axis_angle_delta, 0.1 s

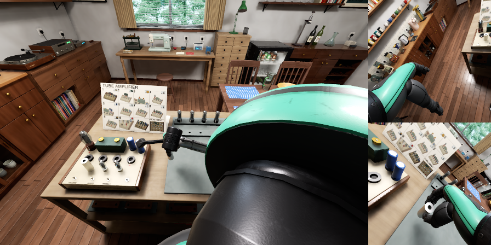R 362 -328 143, 1 -1 -100, 74 -67 1, 21, tips 15 26 124, 24 63 125, 7 62 125, -10 40 58, -21 40 53. L 311 413 494, 0 0 -100, -100 0 0, 96, tips 15 12 123, 21 -106 124, 4 -106 125, -13 -107 122, -28 -104 102. Base. Head -50 40. Camera 64 -65 659, 47 -58 -66, -77 -64 2

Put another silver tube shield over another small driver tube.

right position: 3.3 3.8 1.5; rotation: 0.08 0.03 1.00 7.0; gripper: 0.6; thumb: 0.1 1.2 -0.3; index: -0.1 -0.6 -0.2; middle: 0.0 -0.6 -0.3; ring: 0.0 0.1 -0.1; little: 0.0 0.1 -0.1
left position: 0.0 0.0 0.0
base: 0.0 0.0 0.0
